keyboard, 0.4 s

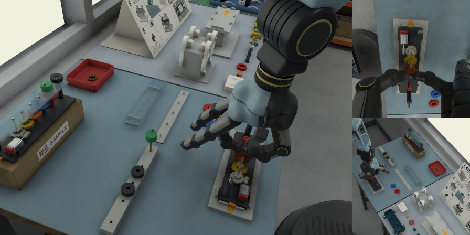R 173 450 415, -4 100 1, -95 -4 32, 6, tips 0 -17 158, 30 112 168, 0 13 160, -30 110 168. Camera 502, 5 66 75, 100 -8 0

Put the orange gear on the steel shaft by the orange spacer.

> f4 z2 thumb 0 -2 1 index 0 -4 4 middle 0 4 2
